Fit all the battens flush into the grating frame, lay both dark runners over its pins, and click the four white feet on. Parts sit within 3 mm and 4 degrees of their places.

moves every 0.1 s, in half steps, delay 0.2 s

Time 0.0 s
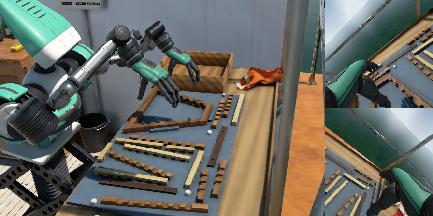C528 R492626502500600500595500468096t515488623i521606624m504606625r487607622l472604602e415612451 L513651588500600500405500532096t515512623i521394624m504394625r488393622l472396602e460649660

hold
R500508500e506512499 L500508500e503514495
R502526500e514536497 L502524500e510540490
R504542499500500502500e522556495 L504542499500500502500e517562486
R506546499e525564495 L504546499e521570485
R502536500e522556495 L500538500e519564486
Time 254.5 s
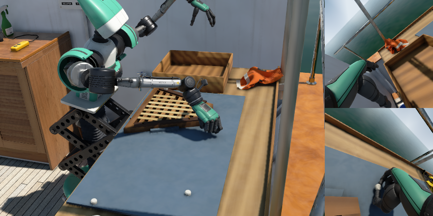C528 R540698566500600501577500436006t518531607i518561608m507544568r490541560l479540555e440633557 L549642752500600501405500532096t515512623i521394624m504394625r488393622l472396602e472651788

R498458527
R495468552e507476513
R492482579e518478519
R490496596e525482523
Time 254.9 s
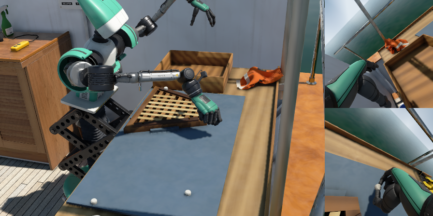C528 R540690572500600501577500436006t518531607i518561608m507544568r490541560l479540555e440629558 L549642752500600501405500532096t515512623i521394624m504394625r488393622l472396602e472651788

R490500600
R490500600
R490500600500500500500
R489500601e537484539
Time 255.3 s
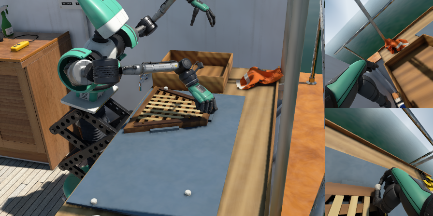C528 R537690593500600500577500436006t518531607i518561608m507544568r490541560l479540555e446626564 L550642752500600501405500532096t515512623i521394624m504394625r488393622l472396602e472651788

R489500601500500500500e540486545
R490500596e538490545
R492502588500500500500e536494544
R494500571e529494539
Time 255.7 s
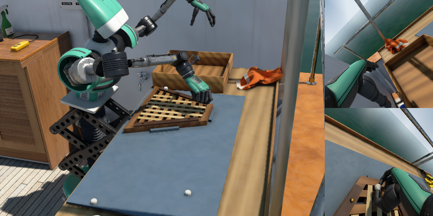C528 R535690615500600500577500436006t518531607i518561608m507544568r490541560l479540555e454624573 L549642752500600501405500532096t515512623i521394624m504394625r488393622l472396602e473651788

R495498552e521494530
R494500532
hold
R500500500
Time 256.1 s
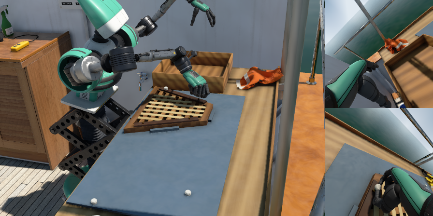C528 R534690627500600500577500436006t518531607i518561608m507544568r490541560l479540555e459622579 L549642752500600501405500532096t515512623i521394624m504394625r488393622l472396602e472651788

hold
R500498500
R498500500
R498504500
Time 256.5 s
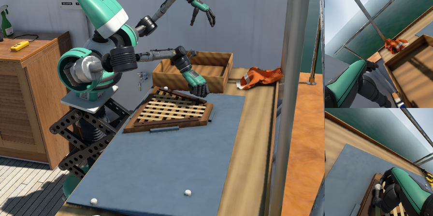C528 R534690627500600500577500436006t518531607i518561608m507544568r490541560l479540555e459623579 L550642752500600501405500532096t515512623i521394624m504394625r488393622l472396602e472651788

R498508498
R498510498
R498510498
R498508498
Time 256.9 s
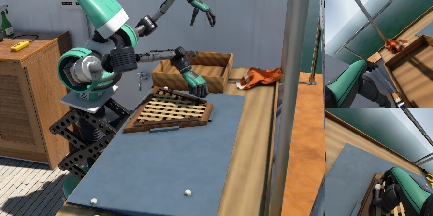C528 R533692627500600500577500436006t518531607i518561608m507544568r490541560l479540555e459623579 L550642752500600501405500532096t515512623i521394624m504394625r488393622l472396602e472651788

R500506500
hold
R498502502
R498504500
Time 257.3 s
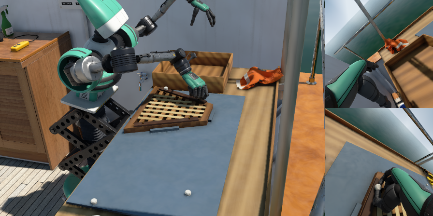C528 R533693627500600500577500436006t518531607i518561608m507544568r490541560l479540555e459624579 L549642752500600501405500532096t515512623i521394624m504394625r488393622l472396602e472651788

hold
R498502498
R500504498
hold
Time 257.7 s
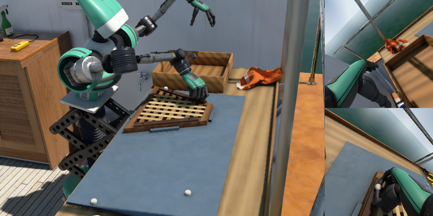C528 R533694627500600500577500436006t518531607i518561608m507544568r490541560l479540555e459624579 L549642752500600501405500532096t515512623i521394624m504394625r488393622l472396602e472651788

R500502500
R500500500
hold
hold
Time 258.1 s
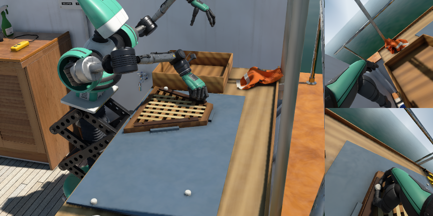C528 R533695627500600500577500436006t518531607i518561608m507544568r490541560l479540555e459624579 L549642752500600501405500532096t515512623i521394624m504394625r488393622l472396602e472651788

Ri500499499
Rt501500500i500499500
Rt500499500i500501500
Rt500498500i500502500
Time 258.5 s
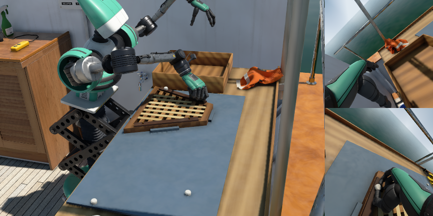C528 R533694627500600500577500436006t518531607i518561608m507544568r490541560l479540555e459624579 L549642752500600501405500532096t515512623i521394624m504394625r488393622l472396602e472651788

Rt500497500i500502500
Rt500497500i500503499
Rt499495500i499505500m500500502r500500502l500500502
Rt499497500m500500504l500499503
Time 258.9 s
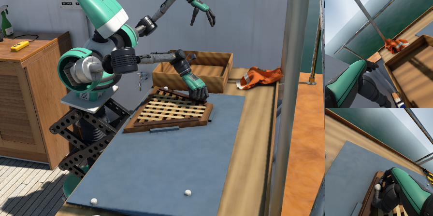C528 R533694627500600500577500436011t518528607i518564608m507544568r490541560l479540555e459624579 L550642752500600501405500532096t515512623i521394624m504394625r488393622l472396602e472651788

Rm500500505r500500502
Ri500501500r500500502l501499502
Rr500500502
Rr500500502l500500502
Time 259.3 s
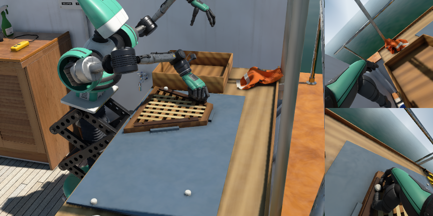C528 R533694627500600500577500436016t517525607i517568608m507544573r490541563l479539558e459624579 L550642752500600501405500532096t515512623i521394624m504394625r488393622l472396602e472651788

R500494500m500500501l500500501
R500486500r500499501
R502482500r500499501
R505482497
R512488491
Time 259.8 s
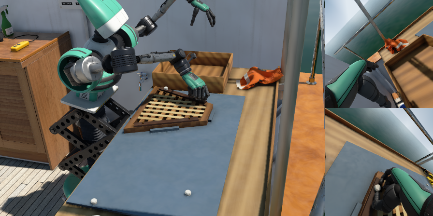C528 R533693627500600500577500436016t517525607i517568608m507544574r490541565l479539559e459624579 L550642752500600501405500532096t515512623i521394624m504394625r488393622l472396602e472651788

R520494488
R520500488502500500500
R514506491
R507510494
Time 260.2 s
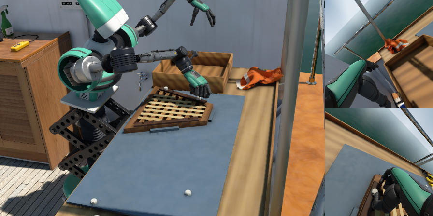C528 R536691625500600500577500436016t517525607i517568608m507544574r490540566l479539559e459624579 L549642752500600501405500532096t515512623i521394624m504394625r488393622l472396602e472651788

R504512499
R500514500e503500505
R500520500
R500524500
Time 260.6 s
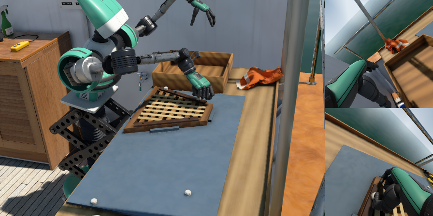C528 R538692624500600501577500436015t517526606i517568608m507544574r490540566l479539559e460625579 L549642752500600501405500532096t515512623i521394624m504394625r488393622l472396602e472651788

R500530498
R500530498t502498503
hold
R501520496t503497504
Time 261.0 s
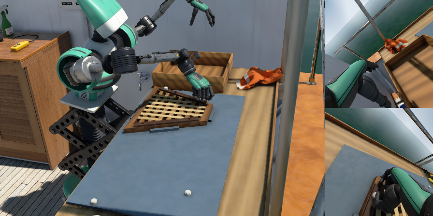C528 R538693625501600502577501436014t516527603i517568608m507544574r490540566l479539559e460625579 L549642752500600501405500532096t515512623i521394624m504394625r488393622l472396602e472650788

R501510496t503496505
R502498498
R498490500t503496505
R489486508t502496505
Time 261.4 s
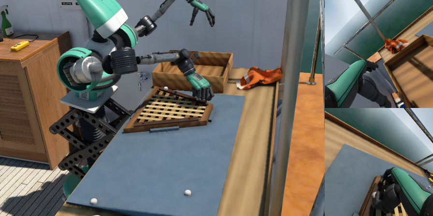C528 R538693624500600502577501436015t517526604i517568608m507544574r490540566l479539559e460625579 L549642752500600501405500532096t515512623i521394624m504394625r488393622l472396602e472651788

R479490517
R477500519t499501499
R484510514t498503497
R493516506e503500505
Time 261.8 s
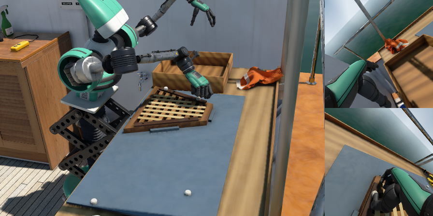C528 R535691626500600501577500436019t519522610i517568608m507544574r490540566l479539559e459624579 L549642752500600501405500532096t515512623i521394624m504394625r488393622l472396602e472651788

R498520500e503500504
R498516500
hold
hold
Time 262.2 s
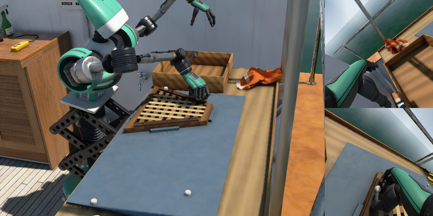C528 R534694628500600501577500436016t517525607i517568608m507544574r490540566l479539559e460624580 L550642752500600501405500532096t515512623i521394624m504394625r488393622l472396602e472651788

hold
Rt500502500i500497500
Rt501504500i501495500
Ri501495500
Rt500503499i500495500
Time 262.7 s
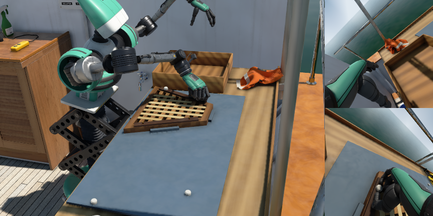C528 R533695628500600501577500436014t517526607i517567608m507544574r490540566l479539559e460624580 L550642752500600501405500532096t515512623i521394624m504394625r488393622l472396602e472651788

Rt500503499i500495500
Ri501495500
Rt500499500i500499499
Rt500501499i500497498m500500498r500500498l500500498
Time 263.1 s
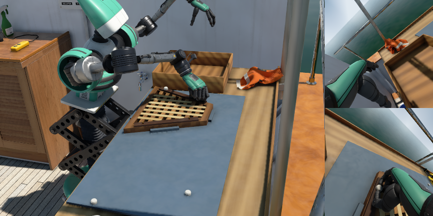C528 R534695628500600501577500436007t517530606i518561609m507544574r490540566l479539559e460624580 L550642752500600501405500532096t515512623i521394624m504394625r488393622l472396602e472651788

Rm500500497r500500497l501500497
Rt501504499i501496499m500500497r500500497
Rt500503499m500500497r500500497l501501497
Ri501495498m500500497r500500497
Rm500500497r500500497l500500498
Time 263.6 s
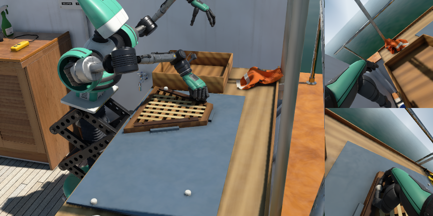C528 R534695628500600501577500436007t518531606i518561608m507544571r490540562l479539556e460624580 L549642752500600501405500532096t515512623i521394624m504394625r488393622l472396602e472651788

Rt500501499i501496498m500500497r500501498l500501498
R500498500
R500494500i500496498l500501500
R500492500m500500501r499501501l500500501
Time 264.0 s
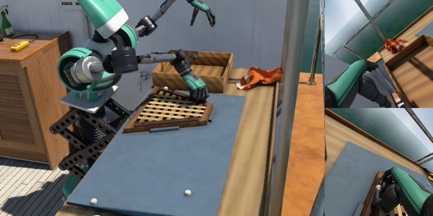C528 R533695628500600501577500436007t518531606i519561608m507544567r490541559l479540553e460624580 L549642752500600501405500532096t515512623i521394624m504394625r488393622l472396602e472651788

R500492500
R500494500
hold
hold
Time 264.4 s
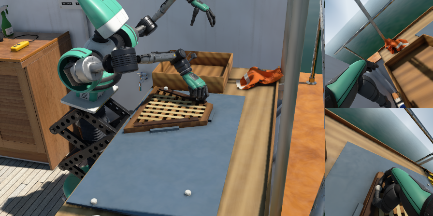C528 R534694628500600501577500436007t518531607i518561608m507544568r490542560l478541554e460624580 L550642752500600501405500532096t515512623i521394624m504394625r488393622l472396602e472651788

hold
Rt500501500i500499500
Rt500499500i500501500
Rt500498500i500502500
Rt500497500i500503500
Rt499495500i499506500m500500502r500500502l500500501
Rt499495500i499507500m500500504r500499503l500500502
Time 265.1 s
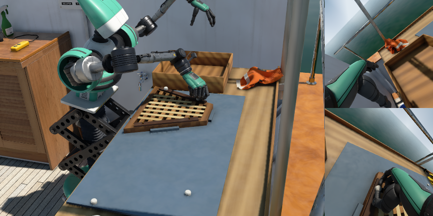C528 R534693628500600501577500436010t518529607i518563608m507544568r490542560l478541554e460624580 L549642752500600501405500532096t515512623i521394624m504394625r488393622l472396602e472651788

Rt499497500m500500505r500498503
Rr500499503l500500502
Rm499500502
Rr500500502
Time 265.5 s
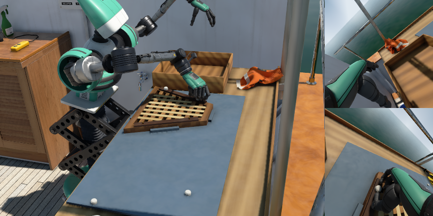C528 R534694628500600501577500436017t517524607i517570608m507544573r490540564l478540557e460624580 L550642752500600501405500532096t515512623i521394624m504394625r488393622l472396602e472651788

Rm500500501l501500501
R500496500
R500486500i500500499
R499478494l500499501
R494482471500504500500
R490490443500506500500
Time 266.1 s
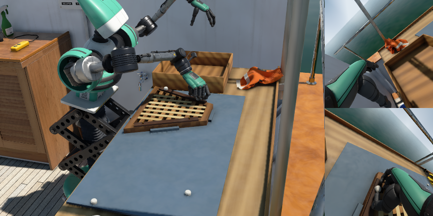C528 R534692628500600501577500436018t517524607i517570608m506544574r490540566l479540558e459623579 L550642752500600501405500532096t515512623i521394624m504394625r488393622l472396602e472651788

R487496417500506500500e459500451
R486500403500506500500e450500445
R485502399500508500500e448506446
R484498397500508500500e447508450
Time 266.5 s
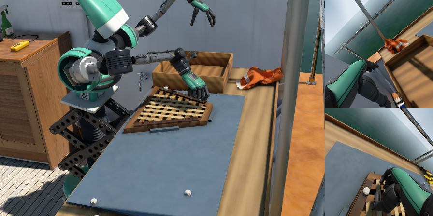C528 R532690614500600501574500433018t517524607i517570607m506544574r490540566l478539559e451623570 L550642752500600501405500532096t515512623i521394624m504394625r488393622l472396602e473651788

R482500397500508500500e450510457
R484500397500508500500e449512460
R485500399498508500500e452512465
R484500397498510500500e453512469
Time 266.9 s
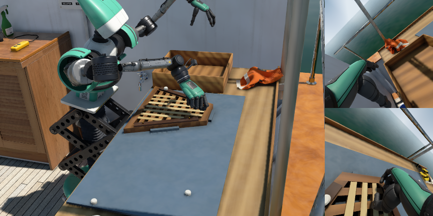C528 R529690592501600501570500429018t517524607i517570607m506544574r490540566l478539559e439626559 L549642752500600501405500532096t515512623i521394624m504394625r488393622l472396602e473651788

R484500397500510500500e453516471
R482500397500508500500e456518475
R485500399500508500500e459516478
R485500399498508500500e464514483
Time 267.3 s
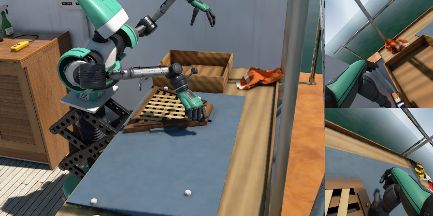C528 R525690569501600501565500424018t517524607i517570607m506544574r490540566l478539559e429629553 L549642752500600501405500532096t515512623i521394624m504394625r488393622l472396602e472651788

R485500399498508500500e470514486
R482500397500508500500e471514488
R484498397500508500500
R484500397498508500500
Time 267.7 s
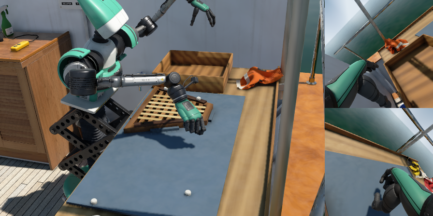C528 R522690547500600501561500420018t517524607i517570607m506544574r490540566l478539559e422632550 L550642752500600501405500532096t515512623i521394624m504394625r488393622l472396602e472651788

R485500399498508500500
R483500399500510500500e493506497
R485498399500508498500e500504498
R485498399498508498500e506506499
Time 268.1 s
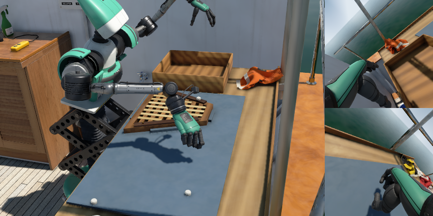C528 R519690525500600501556501417018t517524607i517570607m506544574r490540566l478539559e419634548 L550642752500600501405500532096t515512623i521394624m504394625r488393622l472396602e473651788

R484500397498508500500e513508501
R484500397498508500500e522508506
R485500399498510500500
R485500401498510498500
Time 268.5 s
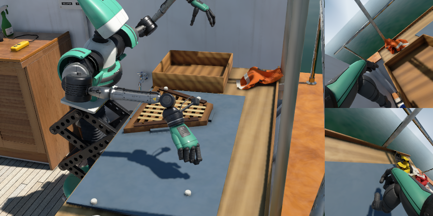C528 R516690502500600501551500414018t517524607i517570607m506544574r490540566l478539559e422636549 L549642752500600501405500532096t515512623i521394624m504394625r488393622l472396602e472651788

R487508411500508498500
R490518424
R494530454498502500500
R498532482498502500500
